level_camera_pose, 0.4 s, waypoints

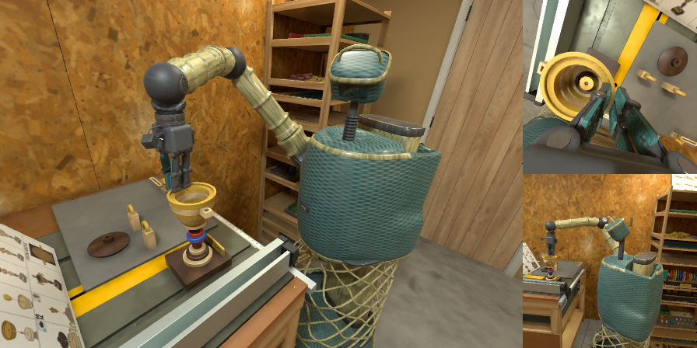R -200 273 533, 0 100 -1, -81 1 58, 11. Base. Camera 1401, 2 41 91, 100 -4 0
R450568383500600499419501558011 B500500500

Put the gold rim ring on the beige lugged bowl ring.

R450568383501600499419501558026
